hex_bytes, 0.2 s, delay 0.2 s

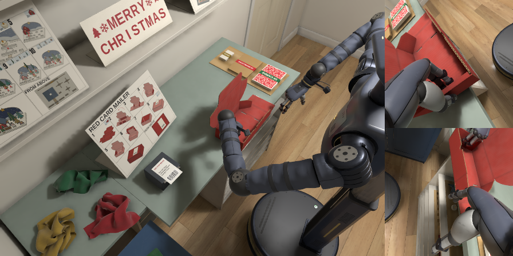R 517 1107 986, 10 99 4, -93 11 -36, 96, tips 16 -12 123, 24 106 124, 6 106 125, -10 40 66, -21 39 60. L 192 1135 798, -13 98 -16, -63 -20 -75, 4, tips 14 -32 124, 23 -52 125, 3 -50 125, -10 -43 56, -22 -42 51. Base. Camera 2033, 0 79 61, 100 0 0

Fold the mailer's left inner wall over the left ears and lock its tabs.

8008008008008008000008008008008008008008008008008008008008008008007F280985884E81E7BAFFF80082681A80D7E780D8027E9815800800800800800800800800800
